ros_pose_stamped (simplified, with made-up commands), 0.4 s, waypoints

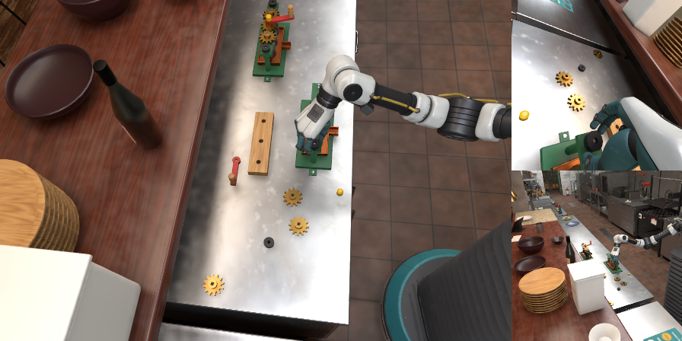R 552 -408 124, -1 0 -100, 79 62 -1, 35, tips 15 22 124, 24 72 125, 6 72 125, -10 40 66, -21 39 59. Base. Camera 641 140 1078, 8 -45 -89, -99 4 -11
pose: {position: {x: 0.5524, y: -0.4077, z: 0.1236}, orientation: {x: -0.437, y: -0.899, z: 0.003, w: 0.003}}
gripper: {position: 0.0348}
thumb: {thumb_x: 0.0154, thumb_y: 0.0220, thumb_z: 0.1241}
index: {index_x: 0.0237, index_y: 0.0721, index_z: 0.1253}
middle: {middle_x: 0.0064, middle_y: 0.0715, middle_z: 0.1251}
ring: {ring_x: -0.0099, ring_y: 0.0402, ring_z: 0.0657}
little: {little_x: -0.0215, little_y: 0.0391, little_z: 0.0594}
base: {forward: 0.0000, left: 0.0000, turn_left: 0.000}

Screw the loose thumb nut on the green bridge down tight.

pose: {position: {x: 0.5533, y: -0.4064, z: 0.1241}, orientation: {x: -0.249, y: -0.969, z: 0.001, w: 0.001}}
gripper: {position: 0.0378}
thumb: {thumb_x: 0.0153, thumb_y: 0.0193, thumb_z: 0.1242}
index: {index_x: 0.0238, index_y: 0.0730, index_z: 0.1254}
middle: {middle_x: 0.0064, middle_y: 0.0732, middle_z: 0.1255}
ring: {ring_x: -0.0101, ring_y: 0.0402, ring_z: 0.0663}
little: {little_x: -0.0208, little_y: 0.0386, little_z: 0.0592}
base: {forward: 0.0001, left: -0.0002, turn_left: 0.000}
